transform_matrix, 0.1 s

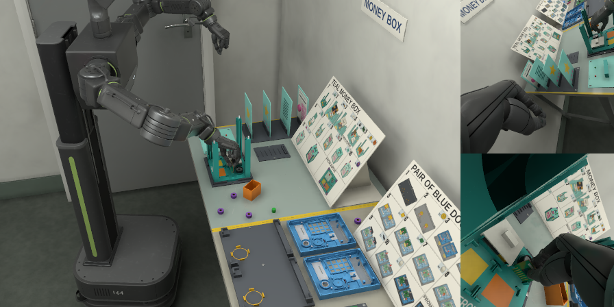R 495 -165 49, 16 -26 -95, 96 26 9, 0, tips 14 34 105, 20 43 106, 5 44 105, -9 36 47, -18 35 43. L 426 328 258, 1 0 -100, -88 48 0, 0, tips 11 -32 104, 16 -40 105, 5 -37 59, -8 -34 52, -18 -33 47. Base. Camera 581 -1577 1092, -5 82 -58, 100 5 -2
right matrix: -0.222 0.962 0.161 0.495 0.930 0.258 -0.260 -0.165 -0.292 0.093 -0.952 0.049; gripper: 0.000; thumb: 0.014 0.034 0.105; index: 0.020 0.043 0.106; middle: 0.005 0.044 0.105; ring: -0.009 0.036 0.047; little: -0.018 0.035 0.043
left matrix: -0.480 -0.877 0.007 0.426 -0.877 0.480 0.002 0.328 -0.005 -0.005 -1.000 0.258; gripper: 0.000; thumb: 0.011 -0.032 0.104; index: 0.016 -0.040 0.105; middle: 0.005 -0.037 0.059; ring: -0.008 -0.034 0.052; little: -0.018 -0.033 0.047
base: 0.000 0.000 0.000

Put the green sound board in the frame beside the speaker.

right matrix: -0.222 0.962 0.162 0.496 0.930 0.258 -0.261 -0.166 -0.292 0.093 -0.952 0.046; thumb: 0.015 0.043 0.101; index: 0.018 0.038 0.104; middle: 0.005 0.038 0.102
left matrix: -0.480 -0.877 0.006 0.426 -0.877 0.480 0.002 0.327 -0.005 -0.005 -1.000 0.258; thumb: 0.012 -0.036 0.104; index: 0.016 -0.042 0.105
